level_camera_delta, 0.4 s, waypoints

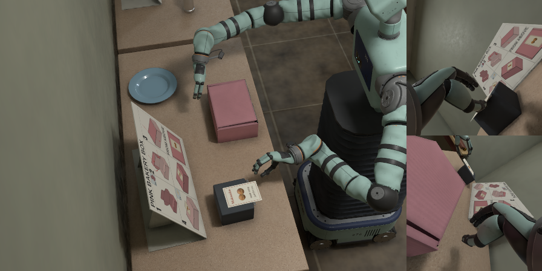R -99 1398 1281, -22 96 -19, -6 -21 -98, 30, tips 13 18 105, 18 61 105, 4 60 105. L 110 1395 915, -71 55 -43, 56 82 13, 34, tips 13 -16 104, 18 -62 105, 4 -62 105. Base. Camera 1496, -4 79 61, 100 6 0

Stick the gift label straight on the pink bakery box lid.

R500500500500500500499t501500500i500500500m500500500 L508506455497497503499t500499500m500500500 B500500500
